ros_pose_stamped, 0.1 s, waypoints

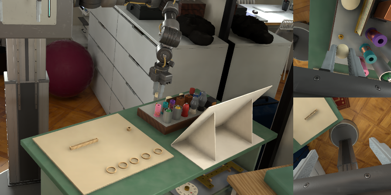R 382 -53 509, 0 0 -100, 0 -100 0, 110. L 255 565 113, 0 0 -100, 94 35 0, 25. Base. Camera 1734 -133 925, -82 36 -46, 34 93 12
right_pose: {position: {x: 0.3817, y: -0.0531, z: 0.5091}, orientation: {x: -1.000, y: 0.000, z: 0.000, w: 0.000}}
right_gripper: {position: 0.1100}
left_pose: {position: {x: 0.2548, y: 0.5645, z: 0.1128}, orientation: {x: -0.570, y: -0.822, z: 0.002, w: 0.001}}
left_gripper: {position: 0.0246}
base: {forward: 0.0000, left: 0.0000, turn_left: 0.000}

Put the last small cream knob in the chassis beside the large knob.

right_pose: {position: {x: 0.3828, y: -0.0535, z: 0.5087}, orientation: {x: -1.000, y: 0.000, z: 0.000, w: 0.000}}
left_pose: {position: {x: 0.2460, y: 0.5716, z: 0.0794}, orientation: {x: -0.569, y: -0.822, z: 0.001, w: 0.001}}
left_gripper: {position: 0.0000}
base: {forward: 0.0000, left: 0.0001, turn_left: 0.000}
